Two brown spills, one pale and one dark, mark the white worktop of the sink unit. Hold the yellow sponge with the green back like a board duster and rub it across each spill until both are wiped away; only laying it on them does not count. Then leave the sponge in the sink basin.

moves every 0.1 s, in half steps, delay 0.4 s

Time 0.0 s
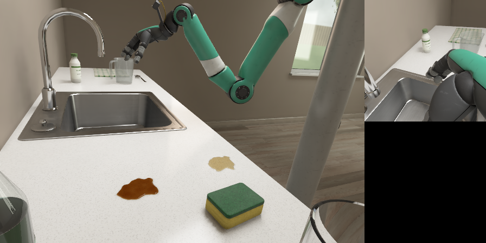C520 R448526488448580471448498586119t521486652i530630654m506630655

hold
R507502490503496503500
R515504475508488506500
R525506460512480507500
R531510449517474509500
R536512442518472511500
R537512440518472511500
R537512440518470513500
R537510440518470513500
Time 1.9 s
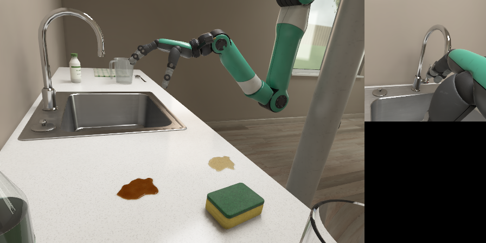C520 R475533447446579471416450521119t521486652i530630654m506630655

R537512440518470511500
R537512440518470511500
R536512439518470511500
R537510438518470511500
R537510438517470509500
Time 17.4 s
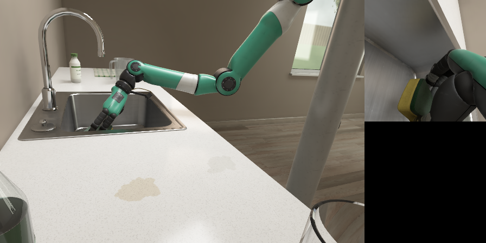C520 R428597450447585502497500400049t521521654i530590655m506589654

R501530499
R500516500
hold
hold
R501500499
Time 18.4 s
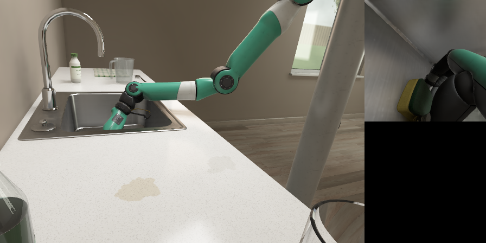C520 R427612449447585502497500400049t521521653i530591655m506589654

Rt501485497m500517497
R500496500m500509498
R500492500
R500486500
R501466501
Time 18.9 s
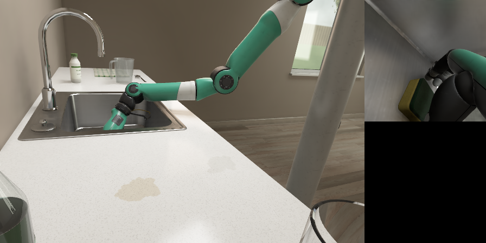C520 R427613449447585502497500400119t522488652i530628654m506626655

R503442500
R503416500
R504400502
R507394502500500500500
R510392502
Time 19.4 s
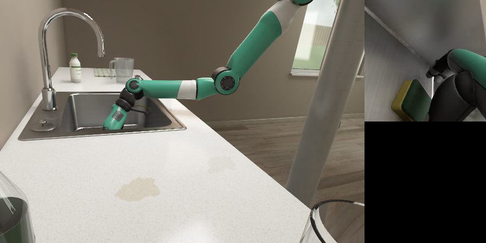C520 R428605449447585502497500400119t522486652i530630653m506630654

R518396505500498503500
R532400508500496506500
R552410512501492510500
R565424513501490513500
R558444512500492511500
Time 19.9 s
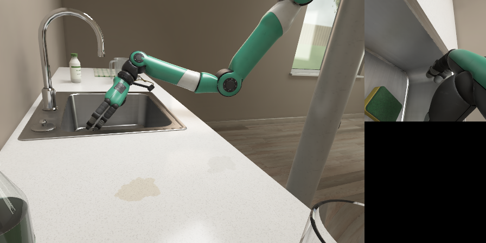C520 R431576450445584501498500400119t522486652i530630653m506630654

R542462510500494506500
R521480505500496503500
R506496500
hold
R500500500
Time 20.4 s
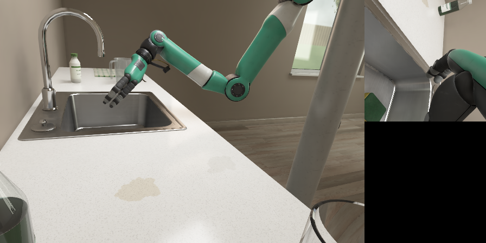C520 R445557453437578497504500400119t522486652i530630653m506630654

hold
hold
hold
hold
hold
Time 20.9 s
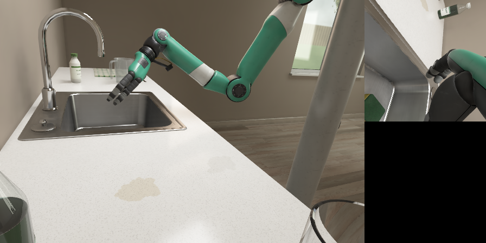C520 R446556453437578497505500400119t522486652i530630653m506630654

hold
hold
hold
hold
hold
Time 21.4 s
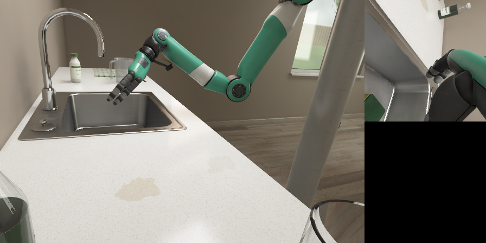C520 R446556453437578497505500400119t522486652i530630653m506630654

hold
hold
hold
hold
hold
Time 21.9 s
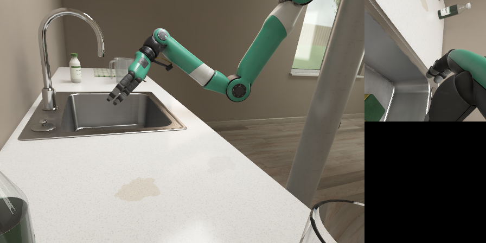C520 R446556453437578497505500400119t522486652i530630653m506630654

hold
hold
hold
hold
hold
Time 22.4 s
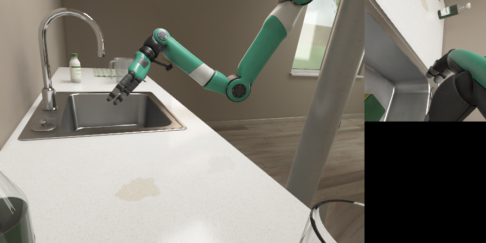C520 R446556453437578497505500400119t522486652i530630653m506630654

hold
hold
hold
hold
hold
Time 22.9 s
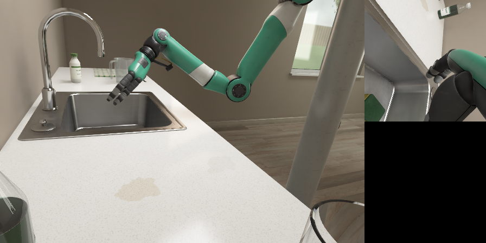C520 R446556453437578497505500400119t522486652i530630653m506630654

hold
hold
hold
hold
hold
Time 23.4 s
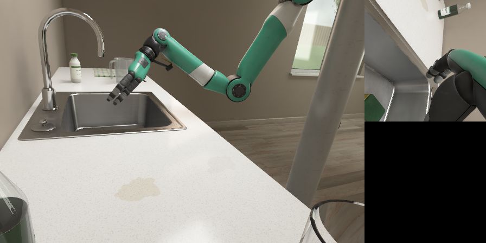C520 R446556453437578497505500400119t522486652i530630653m506630654

hold
hold
hold
hold
hold
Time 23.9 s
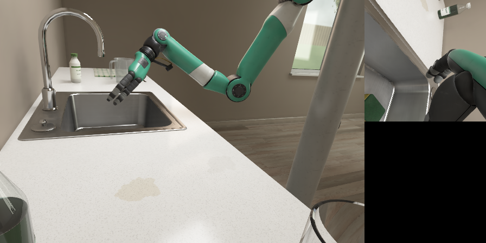C520 R446556453437578497505500400119t522486652i530630653m506630654

done
